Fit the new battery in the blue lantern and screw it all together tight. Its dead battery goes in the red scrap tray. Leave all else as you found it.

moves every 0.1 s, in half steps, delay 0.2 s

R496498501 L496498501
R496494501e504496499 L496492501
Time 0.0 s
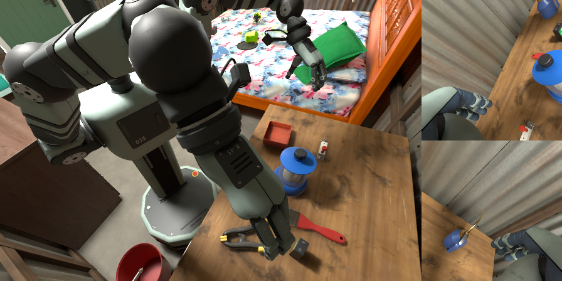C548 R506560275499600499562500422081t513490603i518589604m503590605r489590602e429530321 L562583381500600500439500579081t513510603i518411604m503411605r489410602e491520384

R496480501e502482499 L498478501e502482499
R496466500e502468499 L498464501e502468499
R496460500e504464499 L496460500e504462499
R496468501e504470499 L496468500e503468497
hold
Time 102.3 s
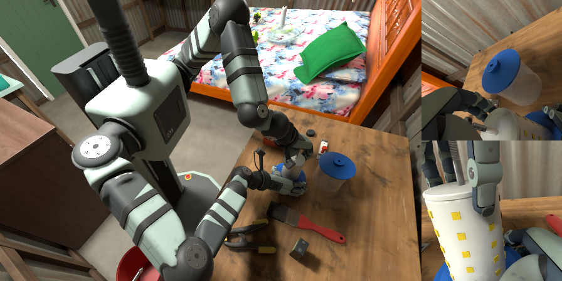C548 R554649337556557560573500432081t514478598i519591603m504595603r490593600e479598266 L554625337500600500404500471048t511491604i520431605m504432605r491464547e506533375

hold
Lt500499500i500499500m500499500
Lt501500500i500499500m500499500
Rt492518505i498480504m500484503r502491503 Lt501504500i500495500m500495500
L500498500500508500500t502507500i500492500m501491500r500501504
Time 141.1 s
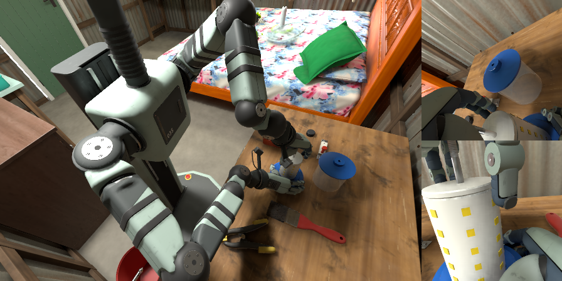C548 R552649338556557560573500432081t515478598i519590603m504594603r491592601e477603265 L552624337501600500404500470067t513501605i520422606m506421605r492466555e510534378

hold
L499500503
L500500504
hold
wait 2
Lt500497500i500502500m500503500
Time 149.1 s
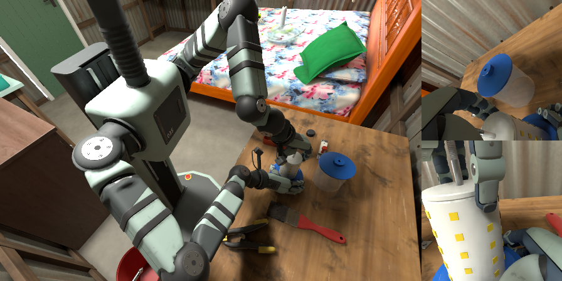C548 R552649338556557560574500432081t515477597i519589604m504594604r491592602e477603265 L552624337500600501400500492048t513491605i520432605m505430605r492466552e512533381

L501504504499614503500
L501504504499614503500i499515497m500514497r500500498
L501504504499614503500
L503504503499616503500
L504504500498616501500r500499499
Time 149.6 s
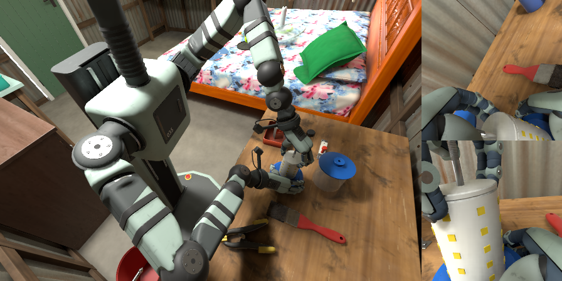C548 R552649338556557560573500432081t515477597i519590604m504594604r490592602e476603265 L552624337500600501441499581048t514492605i520433605m505431605r492466549e523532410

L504502500498614501500
L504502500498614501500
L506502500501614502500t497465492m500512498r500499499
L506502500501614502500
L506502498498614501500
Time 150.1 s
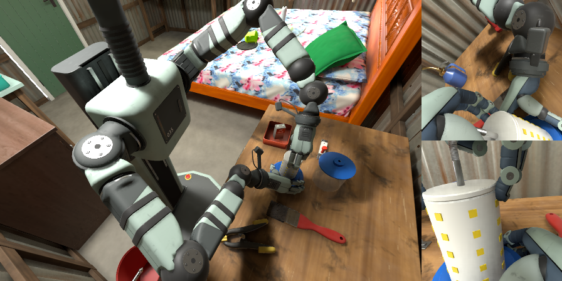C548 R553649338556557560573500432081t515477597i519590604m504594604r490592602e476603265 L552624338500600500539500592047t517492605i520433605m505432605r492465548e529541414

L506502498498614501500t495466491
L504502499500606500500
L501502497500568500500t491468491i499518497
L499500498500528500500t488469491m501514496
Lt483469492i500520497
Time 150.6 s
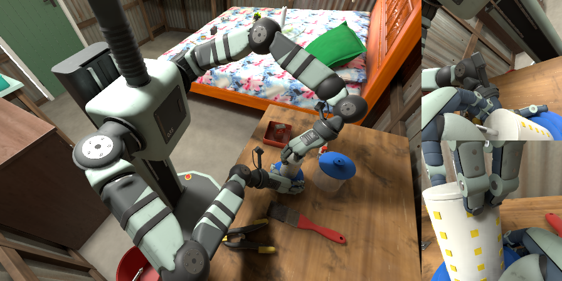C548 R553649338556557560573500431081t517477597i519590603m504593604r490591602e477603265 L553624338500600500598500520046t523489604i519430605m504431605r492464547e531552393

hold
Rt493515506i499482504m502489502r501491502 Lt488474494i500515498m501510498
Rt497505502i500494502m501496501r501497501 Lt494492500i500505500m501503500
R493502505t500500499i500501500m500501500r500501500 L500500500500502500500t500501500i500499500m500499500
Rt500499499
R497500503i499500500m500500499r500500499 L498500501t499500500m500499500
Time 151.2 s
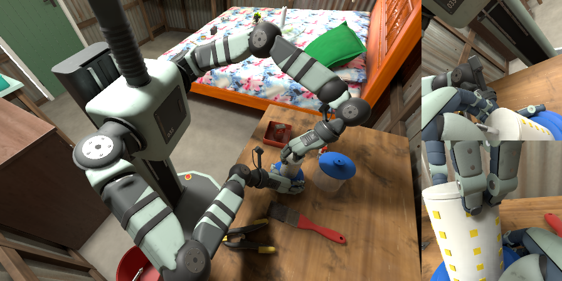C548 R553649338557557559572499431081t517477597i520590603m505594604r490591602e477603266 L553624338500600500599500516047t525490604i519430605m504431605r492464547e531553390

Rt501498499i499499500r500500499 Lt499500500i499500500
R494496500t499497497i499501498m500502498r500502498 Lt499502500i500498500m500497500
R479488489t499495495i499507494m500507494r500505496 Lt495508500i500494500m500493500r500501502
R468482476t494496495i498512490m499509491r500510493 L498498501501496497500t491512500i501490500m501491500r500501504
R473486480t496496495i499514489m499511491r500510493 L496492501501480497500t490508500i501493500r500501504
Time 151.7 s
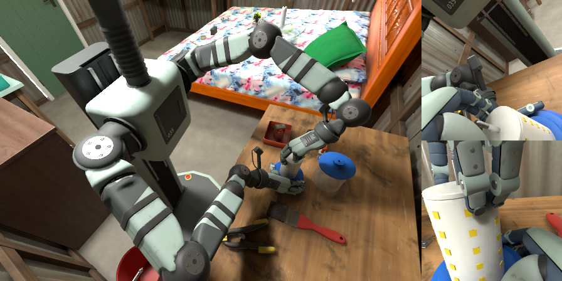C548 R552649338555558560574500432081t518474595i519594602m504597602r490595600e476603265 L553625338500600500599500516052t526492604i519427605m504429605r492464547e531553390

Rt497497496i499511492m499509493r499511492 L496486501500458500500t493502500i501498500m501498500r500501505
Ri500506496r499508493 L497482503498434501500t495499500i500502500r500501504
Rt499500500m500502499 L499476503500412500500i500503500r500501504
L497470503499400498500e493454590
L496468501499394498500
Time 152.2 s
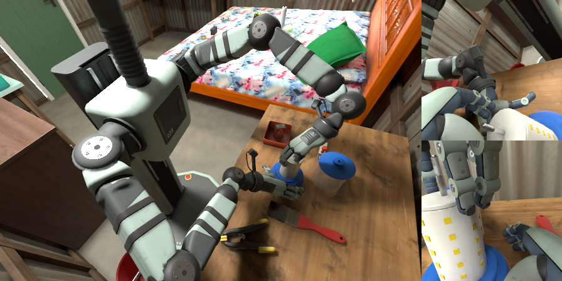C548 R548647335555558560574500432081t513468589i518610590m503610591r490609590e473601261 L553622338500600500590500543068t514501604i520419605m505421605r492466553e531548397

L496468501499392498500
L497468499499392498500
L497470499501396497500
L497472499499402498500
L497476499499422498500
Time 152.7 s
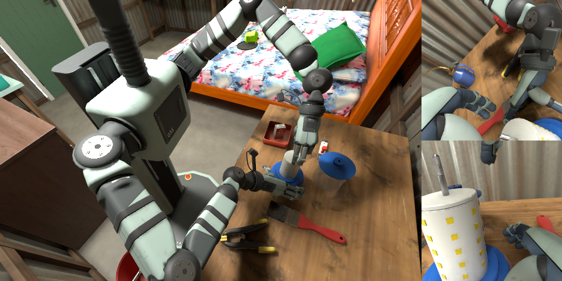C548 R548647335555558560574500432081t513469589i518610589m503611591r489611587e473601261 L553614338500600500516500599067t513501604i520421605m505421605r492467556e526536418

L499482498499444498500e482480492
L500490500500470500500
L500496500500490500500
hold
hold
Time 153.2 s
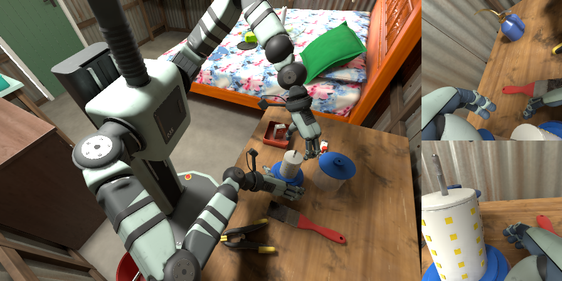C548 R548647335555558560574500432081t513469589i518610589m503611591r489611587e473601261 L553609338500600500456500590067t513501604i520421605m505421605r492467556e519529420

L496498501500500500500
hold
hold
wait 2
L519492499500496500500t500496500i500505500m500504500
L544488497500492500500t500492500i500508500m500507500
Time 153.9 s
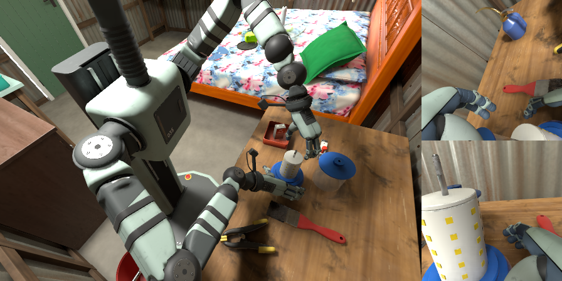C548 R548647335555558560574500432081t513469589i518610589m503611591r489611587e473601261 L553609338500600500455500589067t513501604i520421605m505421605r492467556e519528420

R500500500 L573502495500490500500t500489500i500506500m500510500
L593524493500490500500t500495500i500506500m500505500
L604540492500490500500t500495500i500505500m500505500
L600544493499490498500i500502500m500502500
L583540493499490498500t500486499i500506500m500507499r500499498
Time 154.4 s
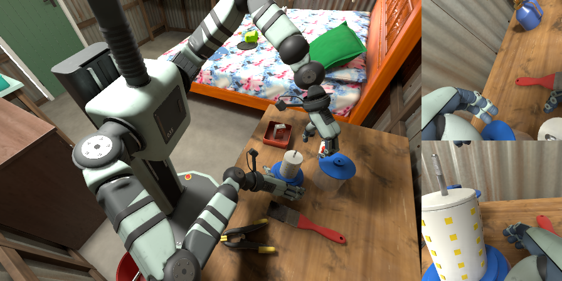C548 R548647335555558560574500432081t513469589i518610589m503611591r489611587e473601261 L567610336500600500449500586050t513491604i520429605m505430605r492467556e523532415

L563532496499490498500t500498500i500502500m500502500r500499500
R496498501 L533516498t500493499i500505500m500504499r500500499
Lt500505500i500499500m500498500r500500501
L498498501
Lr500500501
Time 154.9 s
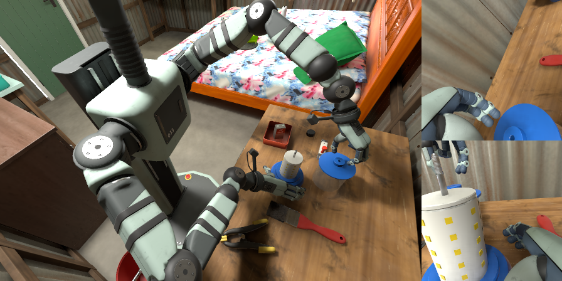C548 R548647335555558560574500432081t513469589i518610589m503611591r489611587e473601261 L587620335500600500443500582037t513484604i520435605m505435605r492466555e530544406

hold
hold
L499528503
L501552502
L501544502
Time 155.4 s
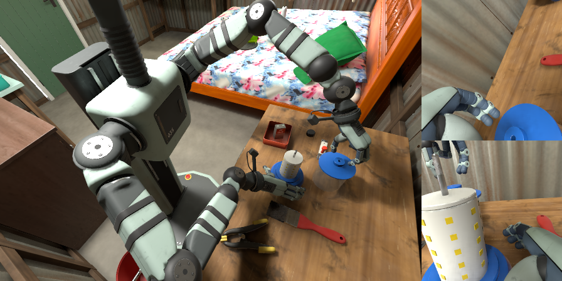C548 R548647335555558560574500432081t513469589i518610589m503611591r489611587e473601261 L587620334501600500443500582042t513488604i520434605m505433605r492466556e530544406

hold
L496498501
hold
Lt500498500i500501500m500501500
Lt500494500i500505500m500504500
